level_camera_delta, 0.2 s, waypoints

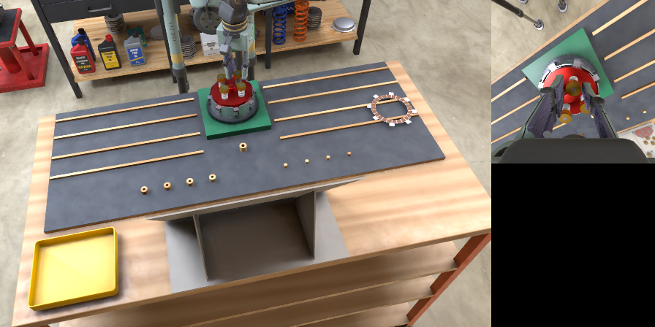R -46 782 937, 0 100 0, 94 0 -34, 30. Base. Camera 926, -2 79 61, 100 3 0

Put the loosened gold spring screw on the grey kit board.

R500500500500562500500 B500500500
